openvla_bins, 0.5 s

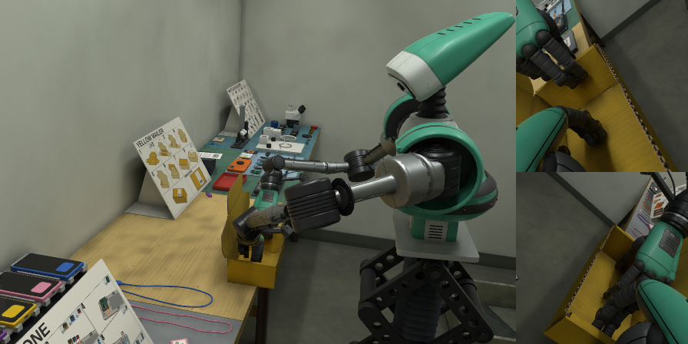R 34 194 1508, -6 94 33, -18 32 -93, 10, tips 15 35 123, 22 59 124, 6 60 124, -10 43 56, -22 42 51. L -10 274 1393, -6 94 34, -11 34 -94, 72, tips 15 -3 124, 24 -90 125, 6 -91 125, -10 -40 66, -21 -39 60. Base. Camera 1540, 6 -94 -33

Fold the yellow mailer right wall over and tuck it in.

128 128 128 128 128 128 0 128 128 128 128 128 128 128 128 128 128 128 128 128 128 128 128 128 128 128 128 128 152 128 127 128 128 128 128 128 128 128 128 128 128 128 128 128 128 128 128
